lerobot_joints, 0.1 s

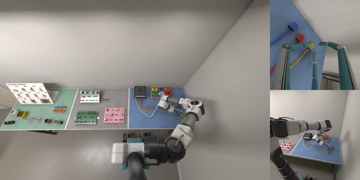R joints 73 47 -123 82 -126 97 38, 365 -544 48, -23 -83 -51, -90 -2 43, 38, tips 0 -25 199, 22 12 200, -22 13 199. Torso joints 544. Base. Camera 41 -11 1199, 49 0 -87, -1 -100 -1
{"j1.pos": 73.0, "j2.pos": 47.3, "j3.pos": -123.2, "j4.pos": 82.1, "j5.pos": -126.4, "j6.pos": 97.4, "j7.pos": 37.9, "grip.pos": 22, "thumb_x.pos": 0.0, "thumb_y.pos": -25.5, "thumb_z.pos": 199.2, "index_x.pos": 21.8, "index_y.pos": 12.5, "index_z.pos": 199.8, "middle_x.pos": -22.4, "middle_y.pos": 12.9, "middle_z.pos": 199.3, "t1.pos": 543.7, "forward.pos": 0.0, "left.pos": 0.0, "turn_left.pos": 0.0}

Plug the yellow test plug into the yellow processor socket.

{"j1.pos": 70.5, "j2.pos": 45.8, "j3.pos": -123.6, "j4.pos": 77.6, "j5.pos": -126.6, "j6.pos": 96.0, "j7.pos": 38.0, "grip.pos": 22, "thumb_x.pos": 0.0, "thumb_y.pos": -25.6, "thumb_z.pos": 199.0, "index_x.pos": 21.7, "index_y.pos": 12.5, "index_z.pos": 199.9, "middle_x.pos": -22.5, "middle_y.pos": 12.9, "middle_z.pos": 199.2, "t1.pos": 543.6, "forward.pos": -0.1, "left.pos": 0.2, "turn_left.pos": 0.0}
